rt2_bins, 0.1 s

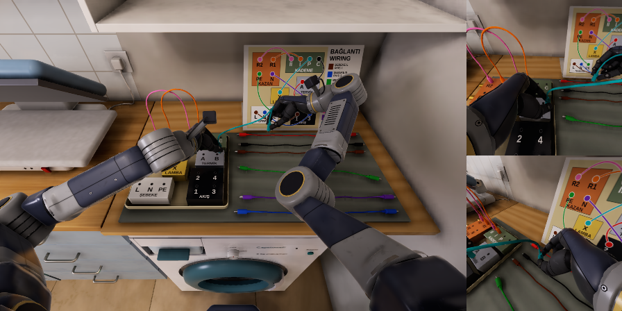R 649 -125 1010, -21 58 -79, 94 34 0, 1, tips 16 36 123, 16 59 125, 7 45 62, -10 43 56, -22 42 51. L 541 46 1014, 23 -56 -80, -94 -34 -3, 1, tips 17 -36 125, 16 -59 126, 7 -45 63, -10 -43 56, -22 -42 50. Base. Head 0 48. Camera 114 0 1454, 67 0 -75, 0 -100 0

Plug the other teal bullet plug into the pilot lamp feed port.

0 127 147 128 128 128 128 255 128 128 128 128 128 128 128 128 128 128 128 128 128 128 128 127 144 127 129 127 128 255 128 128 128 128 128 128 128 128 128 128 128 128 128 128 128 128 128 128 128 128
